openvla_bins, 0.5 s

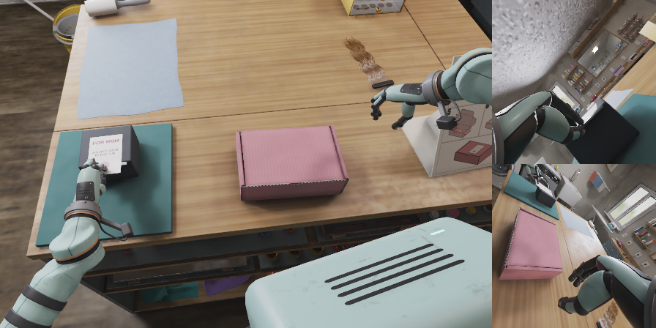R 305 -96 733, -1 54 84, -76 -55 34, 30, tips 12 18 105, 17 61 105, 4 61 105. L -321 18 753, -13 -23 96, 10 96 24, 1, tips 13 -30 104, 18 -44 106, 3 -45 105. Base. Camera 1606, 1 -54 -84

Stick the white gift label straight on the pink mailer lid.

128 128 128 128 128 128 95 128 128 128 128 128 128 128 128 128 129 114 92 156 125 131 0 128 125 127 127 132 127 128 131 127 128 128 128
